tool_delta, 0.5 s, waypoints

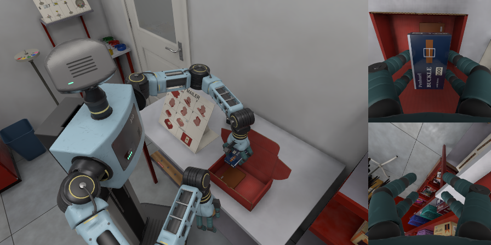R 26 825 326, 18 96 -21, 32 15 94, 40, tips 18 -28 131, 19 28 131, -19 28 131, -19 -28 131. L 158 794 587, -1 100 1, -70 -1 71, 48, tips 19 32 130, 19 -33 131, -19 -33 131, -19 32 131. Base. Camera 991, -6 70 71, 100 8 0

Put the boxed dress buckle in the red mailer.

R500500500500500500499t500500500i500500501m500500500r500500500 L500500621501499500485t500478494i500534488m500534489r500468489 B500500500
